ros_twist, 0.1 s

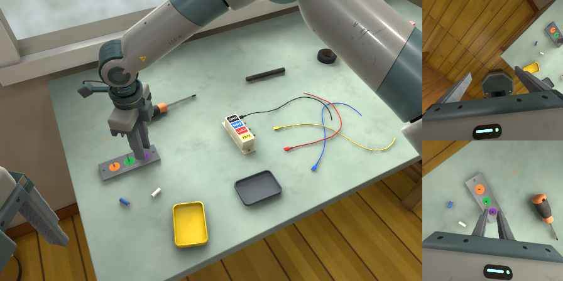R 666 -412 36, 0 0 -100, 0 -100 0, 26. L 620 -5 281, 0 0 -100, 0 -100 0, 128. Camera 392 57 668, 13 -64 -76, -98 -19 -1

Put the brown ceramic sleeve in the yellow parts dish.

right_twist: {linear: {x: 0.000, y: 0.000, z: 0.000}, angular: {x: 0.00, y: 0.00, z: 0.00}}
right_gripper: {position: 0.026}
left_twist: {linear: {x: 0.000, y: 0.000, z: 0.000}, angular: {x: 0.00, y: 0.00, z: 0.00}}
left_gripper: {position: 0.128}
